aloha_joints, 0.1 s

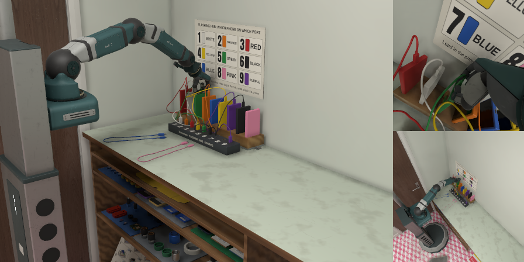R joints -15 69 52 17 19, 815 230 164, 6 22 -97, 100 0 6, 1, tips 17 35 105, 19 57 107, 7 45 63. Torso joints 741. Base. Camera -550 -1573 732, 56 76 -32, 80 -60 -1
[-0.263, 1.213, 0.905, 0.290, 0.336, 0.01, 0.017, 0.035, 0.105, 0.019, 0.057, 0.107, 0.007, 0.045, 0.063, 0.741, 0.000, 0.000, 0.000]

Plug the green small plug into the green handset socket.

[-0.262, 1.213, 0.902, 0.299, 0.330, 0.00, 0.018, 0.049, 0.099, 0.021, 0.044, 0.099, 0.007, 0.045, 0.063, 0.741, 0.000, 0.000, 0.000]
